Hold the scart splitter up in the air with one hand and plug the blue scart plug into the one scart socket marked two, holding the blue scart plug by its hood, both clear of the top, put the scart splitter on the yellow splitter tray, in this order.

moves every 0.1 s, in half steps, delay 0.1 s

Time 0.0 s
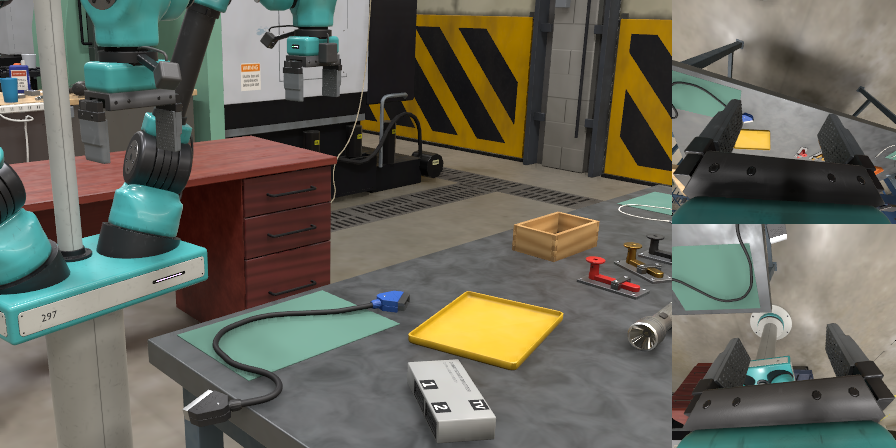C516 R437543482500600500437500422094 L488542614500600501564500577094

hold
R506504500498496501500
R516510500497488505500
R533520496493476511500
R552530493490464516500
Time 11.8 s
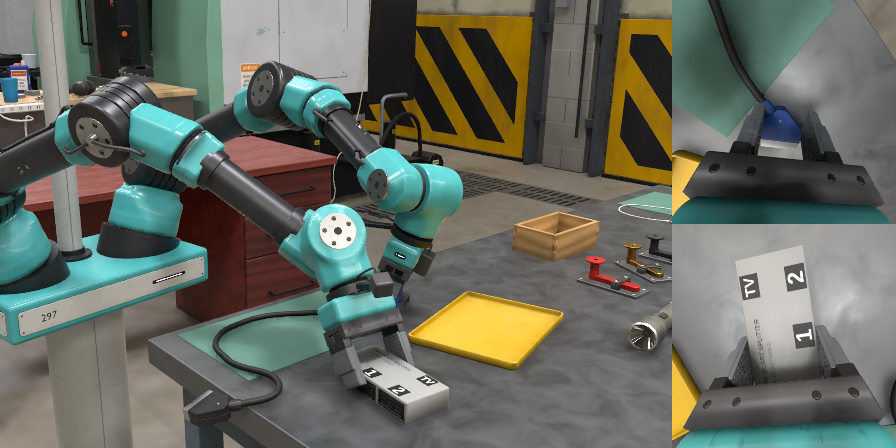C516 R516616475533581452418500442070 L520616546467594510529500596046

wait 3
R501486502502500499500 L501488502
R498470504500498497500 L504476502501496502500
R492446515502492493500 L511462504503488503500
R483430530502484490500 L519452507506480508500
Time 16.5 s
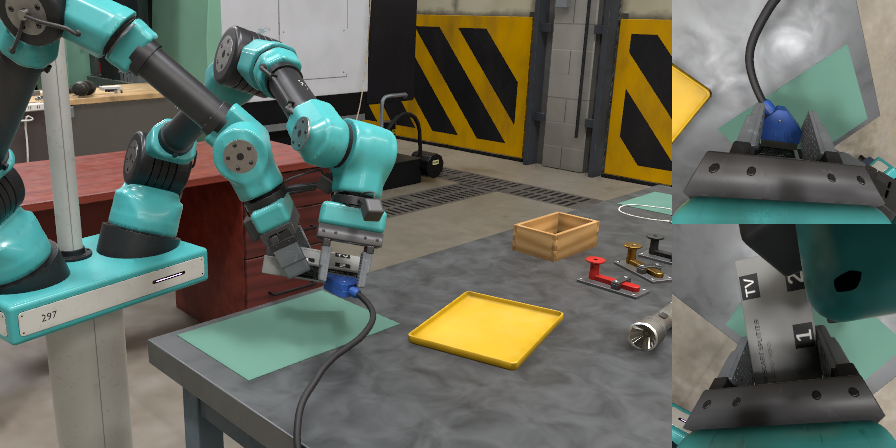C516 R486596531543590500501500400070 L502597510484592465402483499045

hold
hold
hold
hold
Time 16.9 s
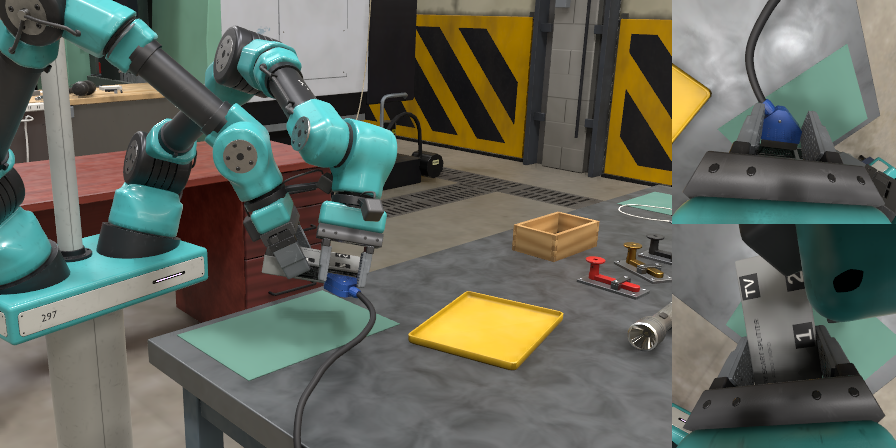C516 R486596531543590500501500400070 L502597510484592465402483499045

L501502504
L502502512502498499500
L500502513
L501502510502498499500
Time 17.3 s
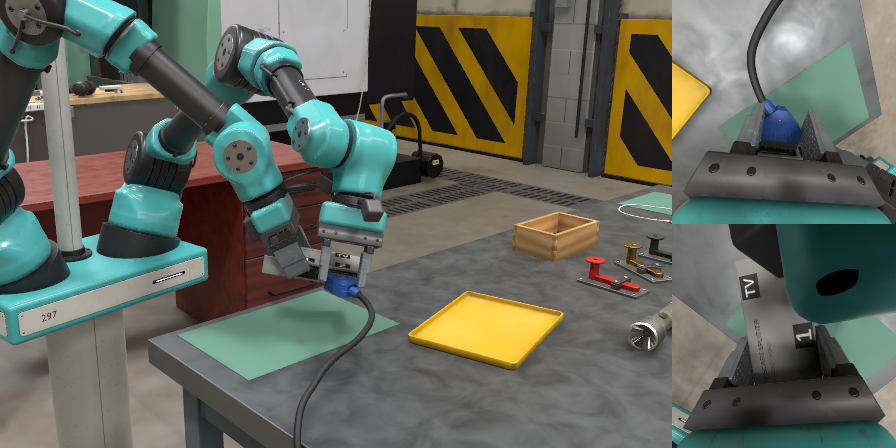C516 R486596531543590500501500400070 L502598511484593466401483499045

L501502507
L502500506
L502500506
L501500507
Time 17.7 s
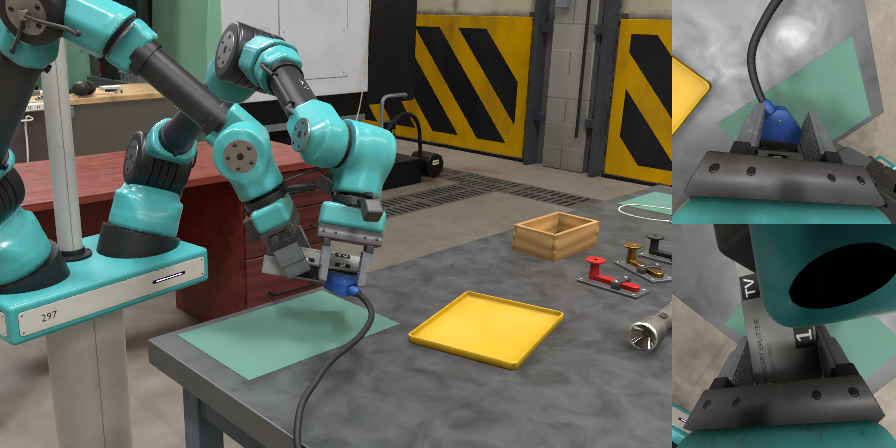C516 R486596531543590500501500400070 L502598513484593466401483499045

L501500507
L501498507
hold
hold
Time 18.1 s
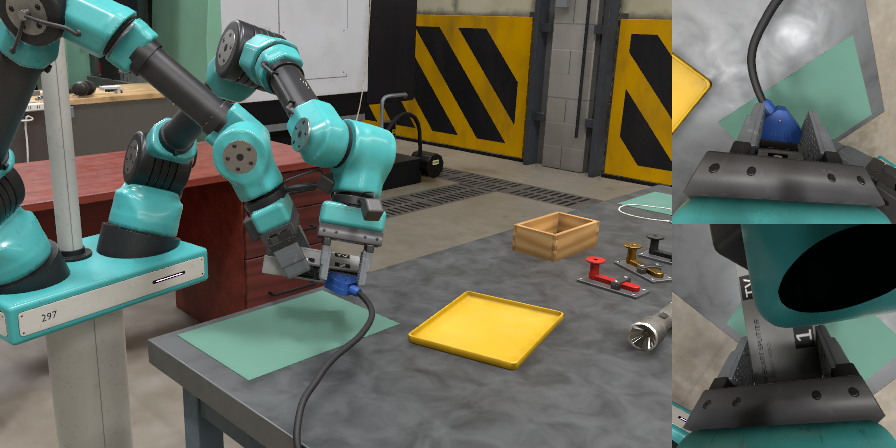C516 R486596532543590501502500400070 L502598514485593466401483499045

hold
hold
hold
hold
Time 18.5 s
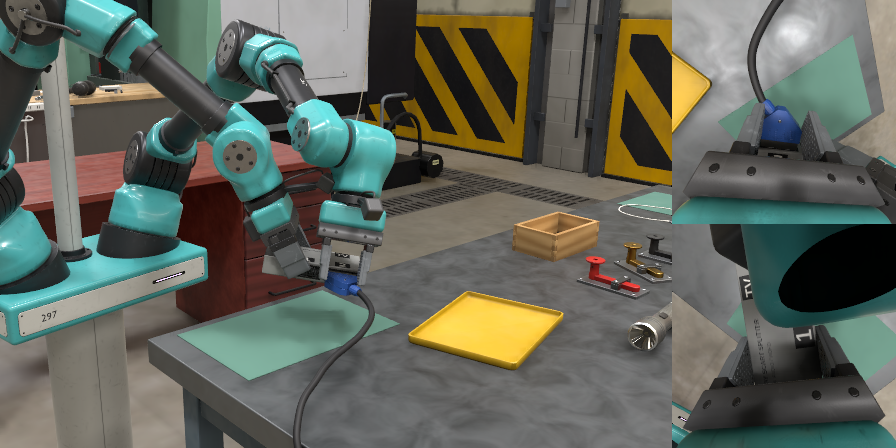C516 R486596532543590501502500400070 L502598514485593466401483499045

hold
hold
hold
hold
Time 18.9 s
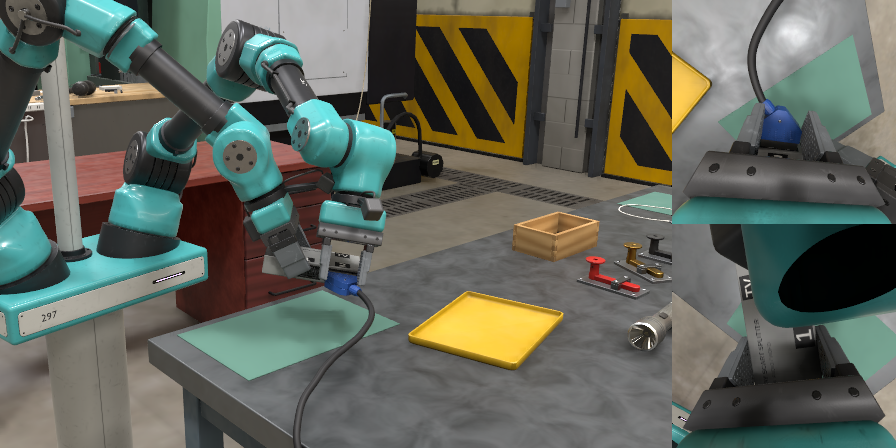C516 R486596532543590501502500400070 L502598514485593466401483499045

hold
hold
hold
hold
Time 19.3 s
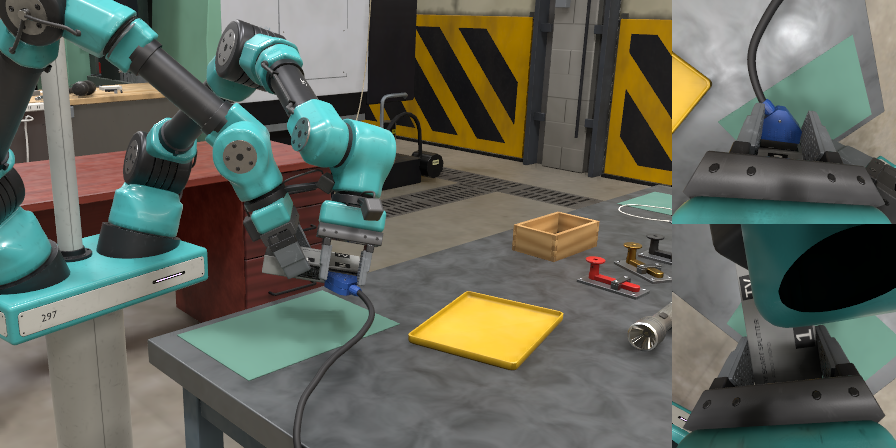C516 R486596532543590501502500400070 L502598514485593466401483499045

hold
hold
hold
hold
hold
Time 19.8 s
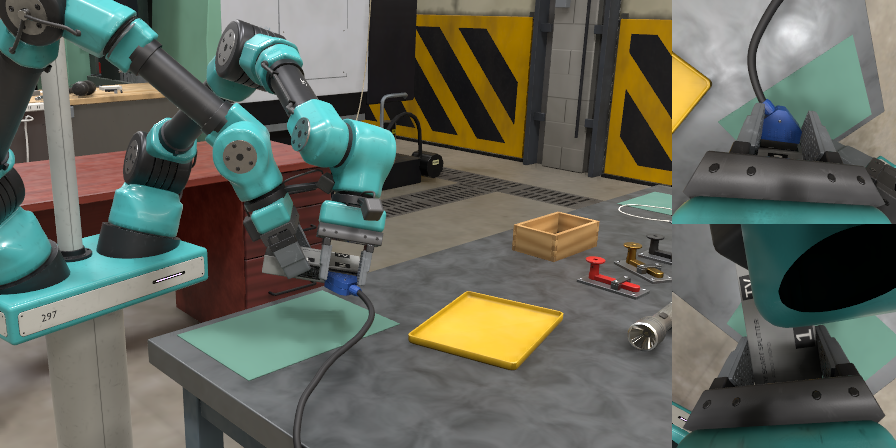C516 R486596532543590501502500400070 L502598514485593466401483499045

L501498502
L502498499
hold
L500498503
L501498504
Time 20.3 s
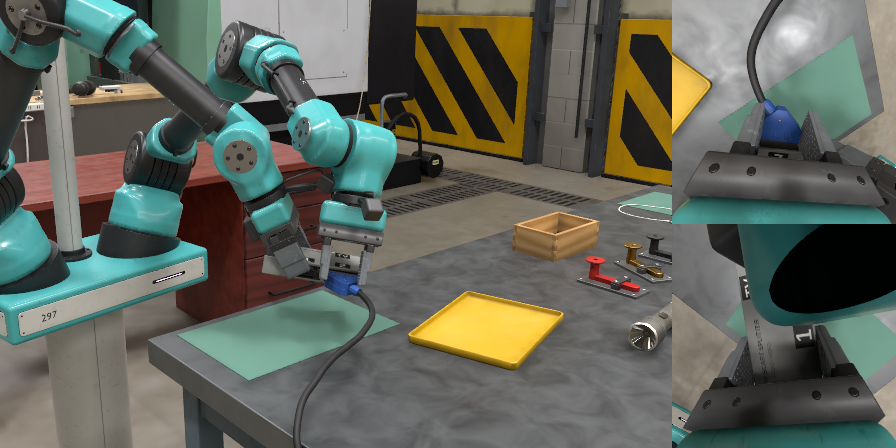C516 R486596531543590501501500400070 L502598514484593466401483499045

L501498507
hold
hold
hold
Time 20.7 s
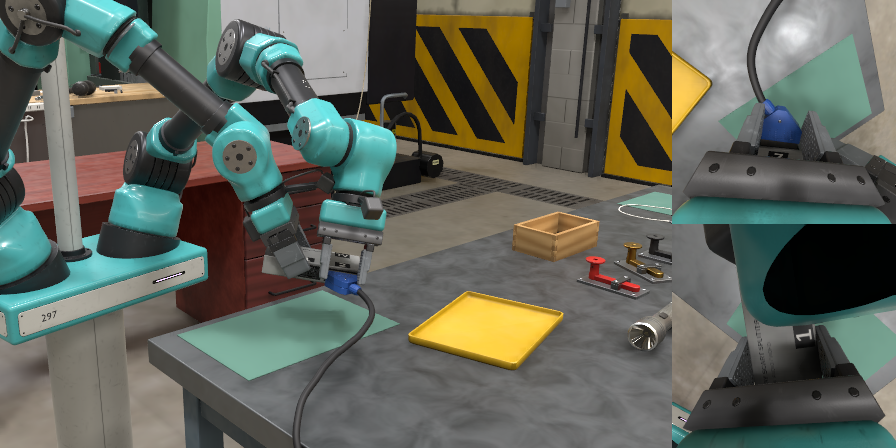C516 R486596532543590501502500400070 L502598514484593466401483499045

hold
hold
hold
hold
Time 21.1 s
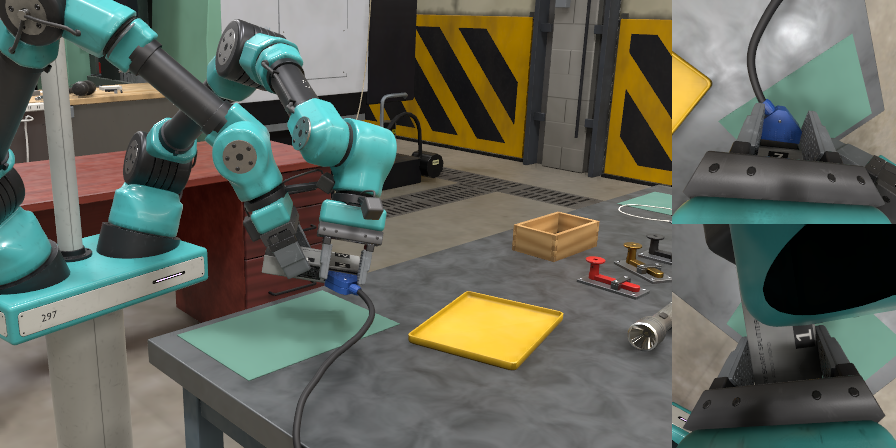C516 R486596532543590501502500400070 L502598514484593466401483499045

hold
hold
hold
R500500494500504500500 L501500504503498500500
R502500490500506500500
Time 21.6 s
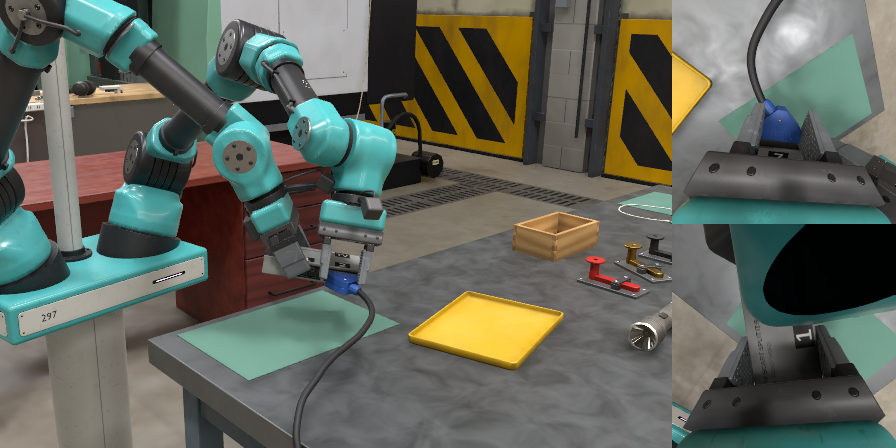C516 R486596532543590501502500400070 L502598514484593466401483499045

R503500487497508500500 L501500507504498499500
R503498487497508500500 L500498513
R503498487497508500500 L500498516506498500500
R503498485497510500500 L501498517
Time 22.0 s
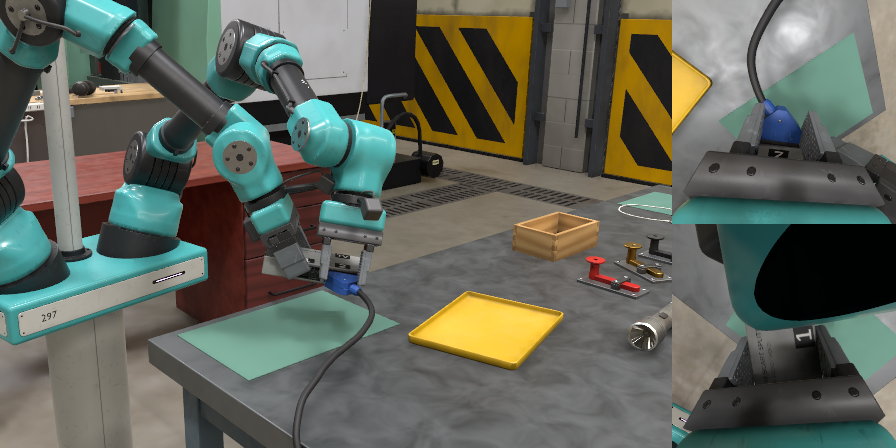C516 R486596531543590501501501400070 L502598515485593466401484499045

R505500481497514500500 L500500518508498501500
R505498478 L500498518
R503498476496514501500 L500498518
hold
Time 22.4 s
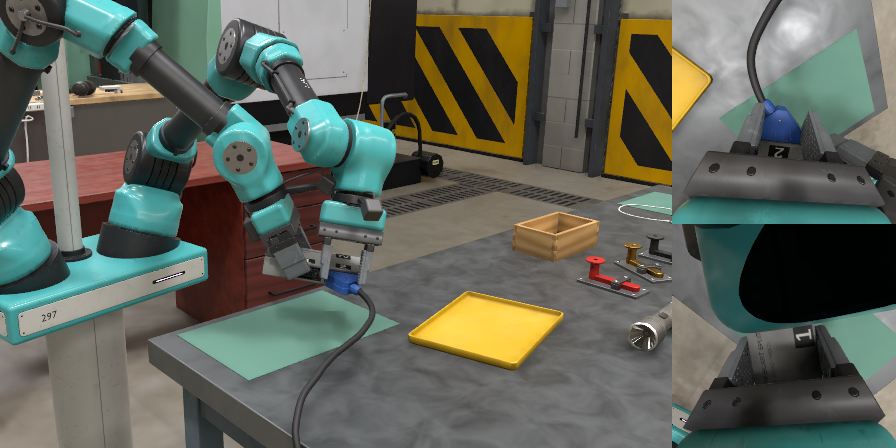C516 R486597531543590501500501400070 L502598516485593467401484499045

hold
hold
R503498482497512500500 L499498514506500500500
R501498489497508500500 L498498510503500500500
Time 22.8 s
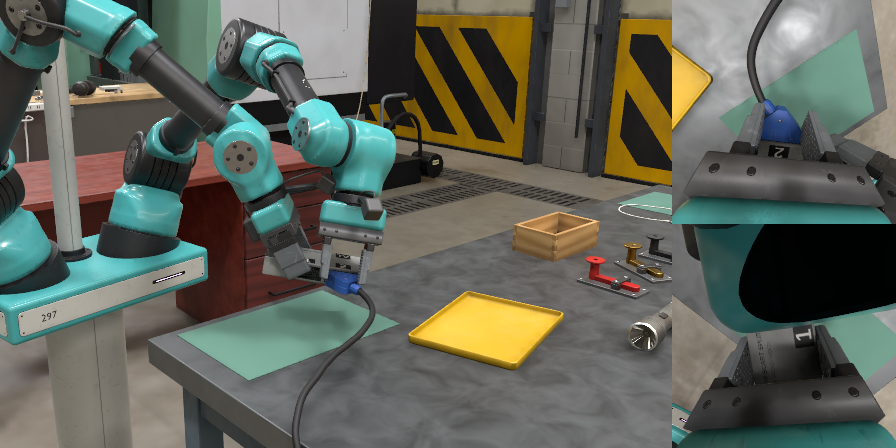C516 R486597531543590501500501400070 L502598516485593467401484499045

R500498494497504500500 L500496506501498502500
R502498499500500500500 L501496504500498500500
R500498503500498500500 L501498502498498501500
R498500504500498500500 L500498500
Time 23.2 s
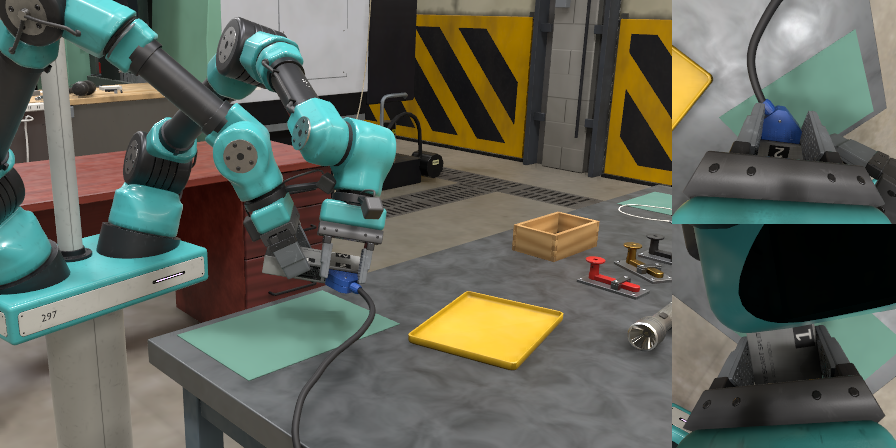C516 R486596531543590500501500400070 L502598516485593467401483499045

hold
hold
hold
hold
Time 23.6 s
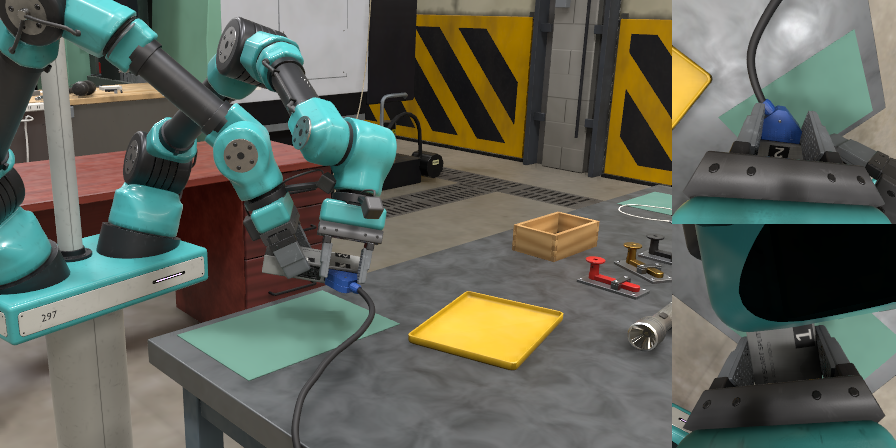C516 R486596531543590500501500400070 L502598516484593466401483499045

hold
R500500503
R500500500502500499500 L501500502500500500510
L501500502500500500508
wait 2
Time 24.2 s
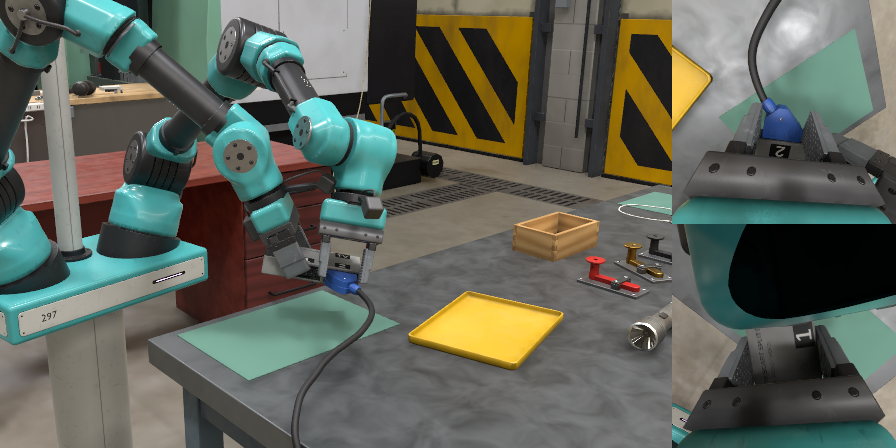C516 R486596531543590500500501400070 L502598516484593467401483499053

hold
hold
hold
L500488500
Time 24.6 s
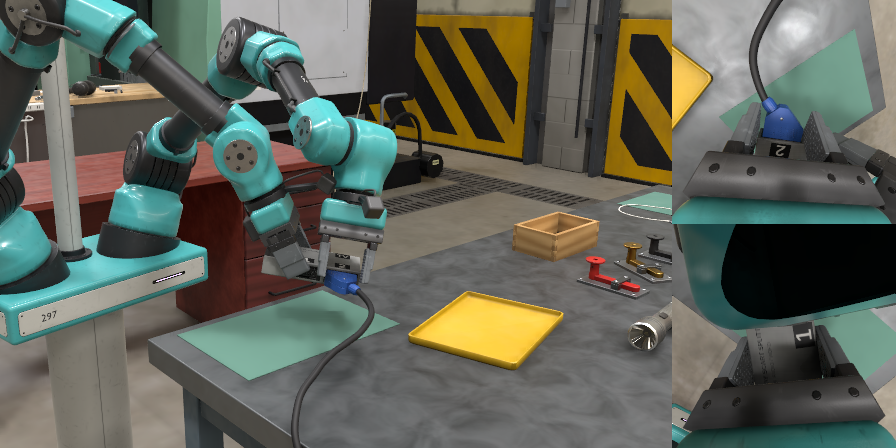C516 R486596531543590500499501400070 L502598516484593466401483499053

L500472500
R504500499 L505452509500500497500
R513504497500500497500 L515438521500502494500
R528508492500506497500 L531442547501504492500
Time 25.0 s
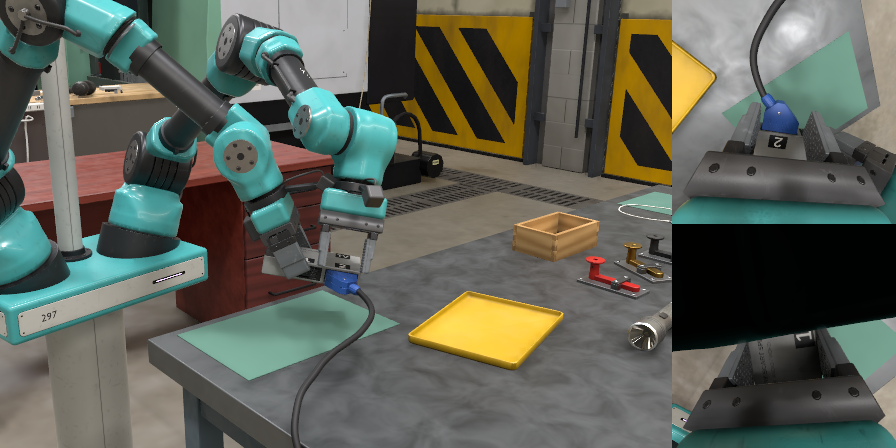C516 R486596531543590500499501400070 L502594516485593467401483499053

R542512488502510496500 L548456572501506489540
R552514488502512496500 L553468588501508486500
R557512486502514496500 L552476593503510485500
R562512487500514494500 L547480594504512486500
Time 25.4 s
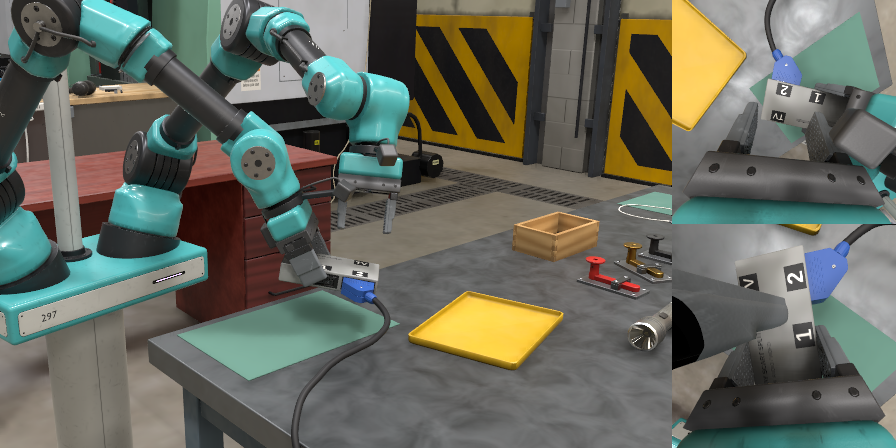C516 R495599529544590498492502400070 L512582531492594467400492503064

R569512489500514494500 L545480598504514489500
R574512492499516496500 L541480599504516492500
R580510493498518494500 L538480598505518493500
R589508494496518493500 L537480597506520495500
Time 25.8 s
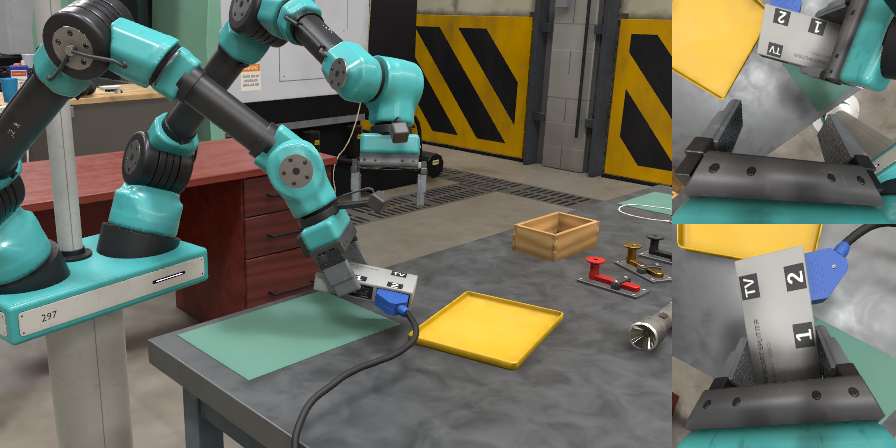C516 R507601526546589494481503402070 L521578549496595470401500512093

R594508494495518491500 L537480600505522496500
R595506496495518491500 L535482598504522499500
R594504494495518491500 L534480599507522499500
R591502497494518492500 L535482601507522499500
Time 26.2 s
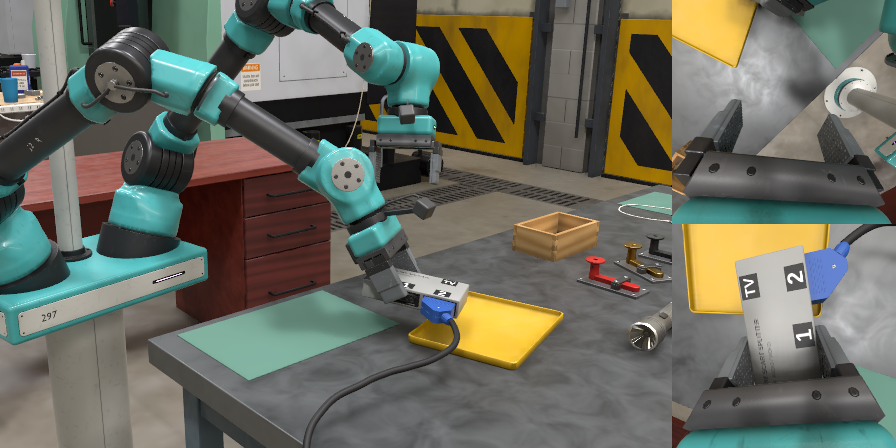C516 R526603524547587484465502406070 L529573571495596473404503528093

R584502497494516492500 L535482601507522499500
R573506496494514492500 L534484599507520499500
R560510497495514494500 L533482598507520499500
R544512500496510495500 L531484589507520499500
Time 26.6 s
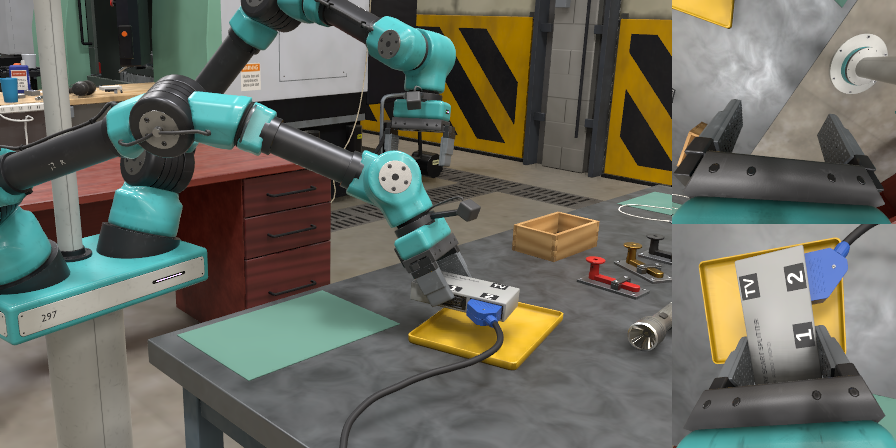C516 R547605523548583473450500413070 L537569596492598480411502545093

R528514500496504495500 L526486575506516498500
R514510498497502497500 L518490553504510499500
R507508499 L510496531503506500500
R504504499 L506498513
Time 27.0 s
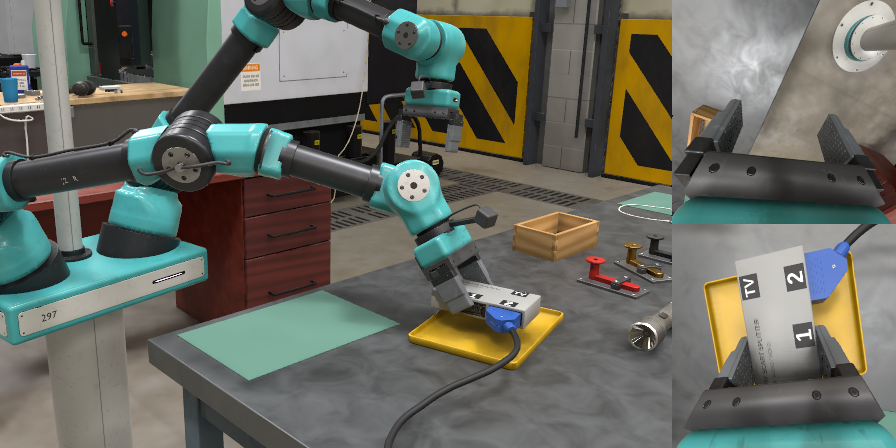C516 R554607523549581468445500416070 L543566613490598485417500556093

hold
hold
hold
hold
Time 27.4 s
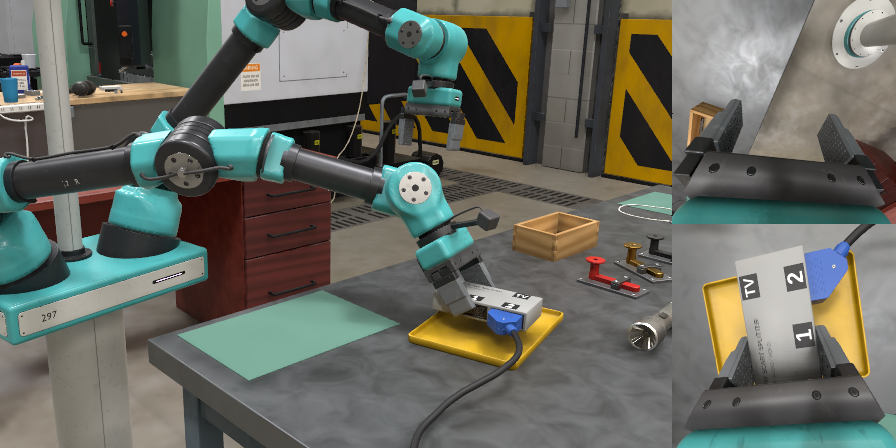C516 R554608523549581468445500416070 L544566614490598485418500557093

R502508499500498500500 L500500500500502500500
R502520499
R503530497
R502530499499498498500
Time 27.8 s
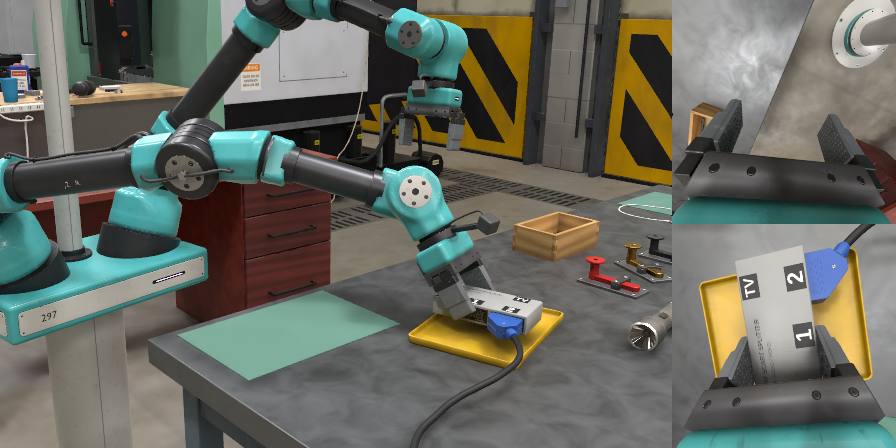C516 R554609523549582469446500416070 L544566614490598485418500557093

R500526500
R499512498
hold
hold
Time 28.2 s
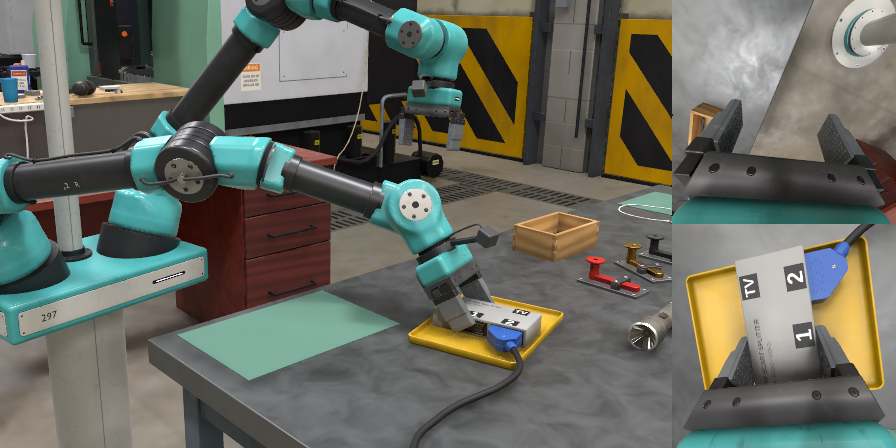C516 R554615523549581469446500416070 L544566614490598485418500557093

R502504499
R502502499500500500516
R502500499
hold
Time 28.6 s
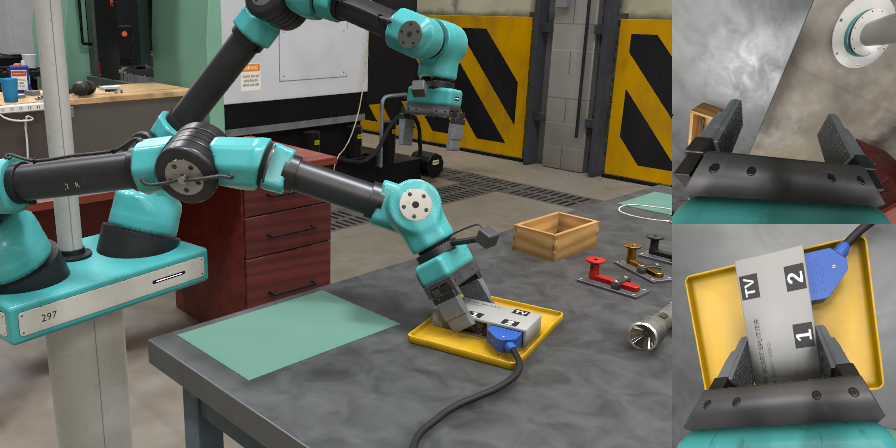C516 R554615522549582469446500416070 L544566614490598485418500557093

hold
R500498500
R498488501
R496474501
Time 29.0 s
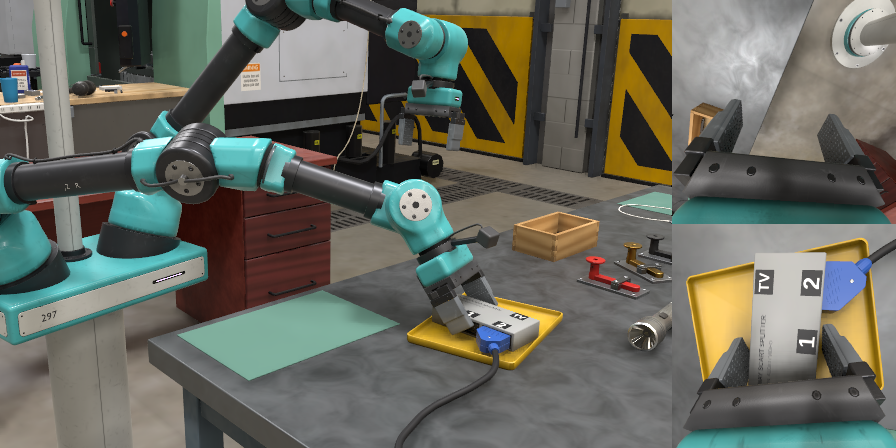C516 R555615522549581469446500416086 L544566614490598485418500557093

R486450499
R474428493500500500508
R460416484
R448412476
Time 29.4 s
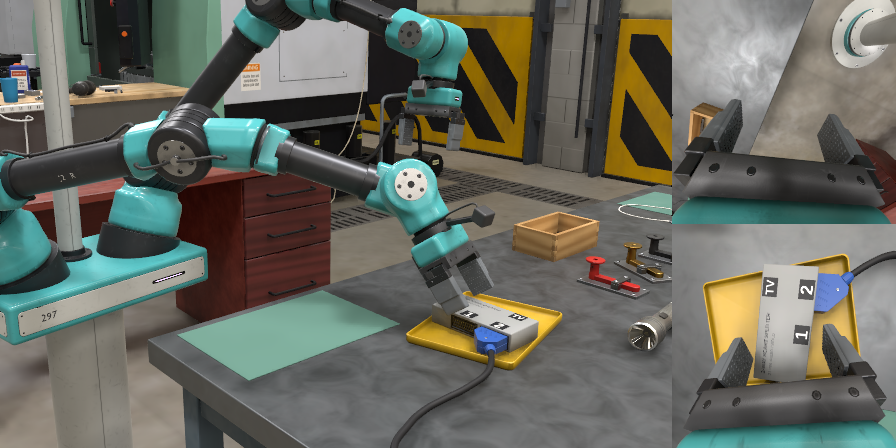C516 R551604522549581468446500416091 L544566614490598485418500557093

R438418466
R428428458
R423438452
R419446448
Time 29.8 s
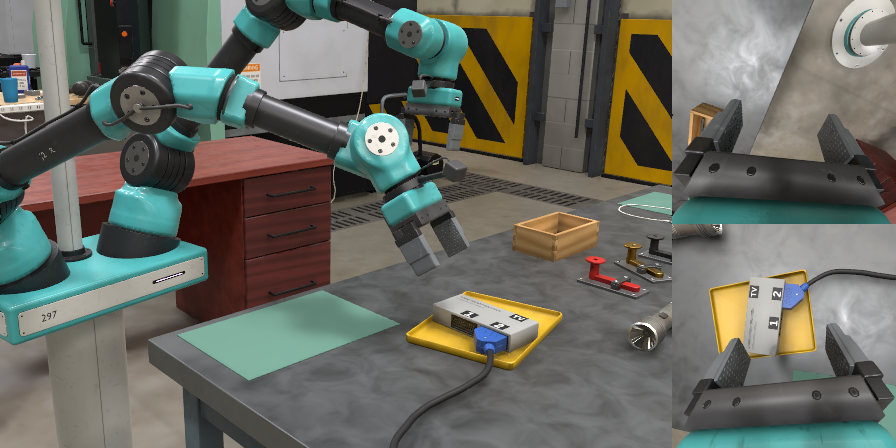C516 R538587515549581468446500416094 L544566614490598485418500557093

R420454445
R418460443
R425468448
R436476455
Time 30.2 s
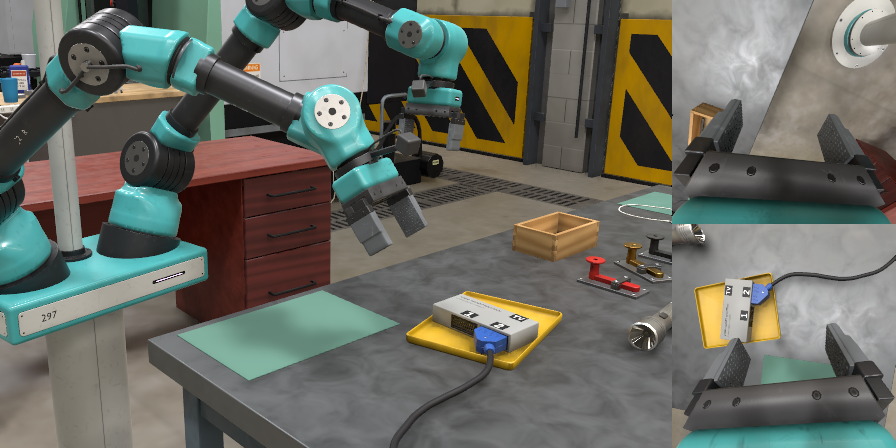C516 R520576503549581468446500416094 L544566614490598485418500557093

R456484466
R472490479
R488496492
hold
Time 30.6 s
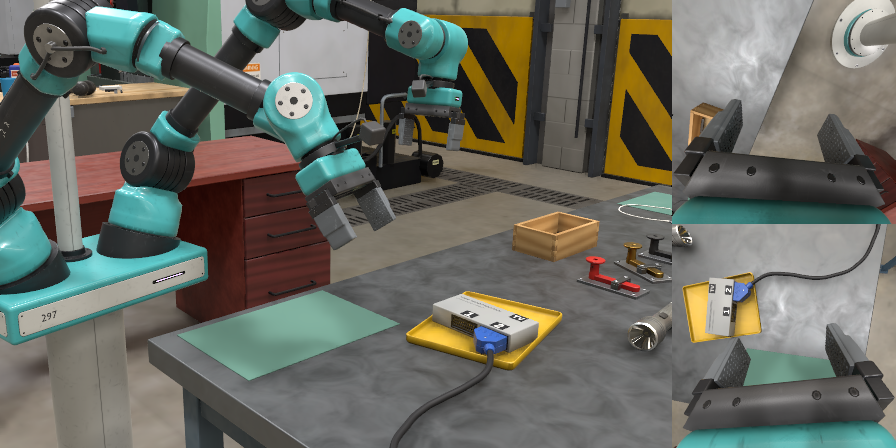C516 R510572495549581469446500416094 L544566614490598485418500557093

hold
hold
hold
hold
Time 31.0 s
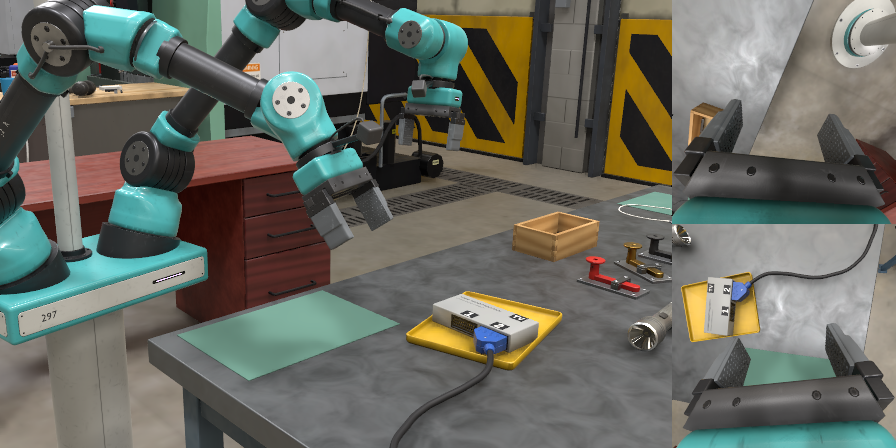C516 R509572495549581469446500416094 L544566614490598485418500557093

hold
hold
hold
hold
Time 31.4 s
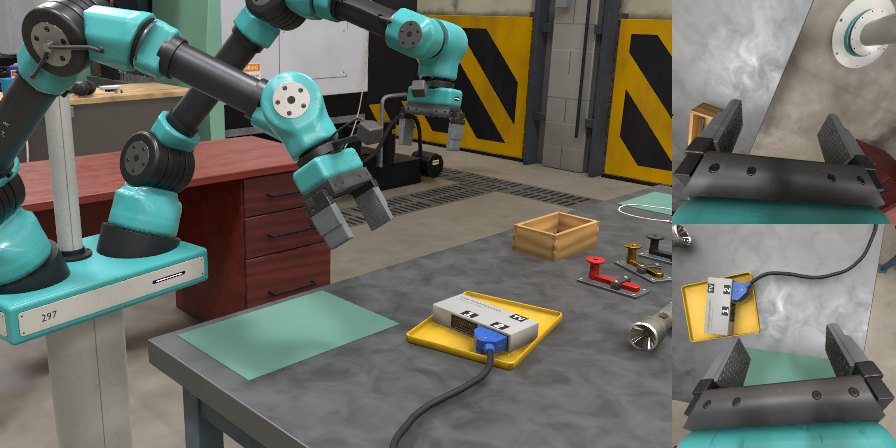C516 R509572495549581469446500416094 L544566614490598485418500557093

done
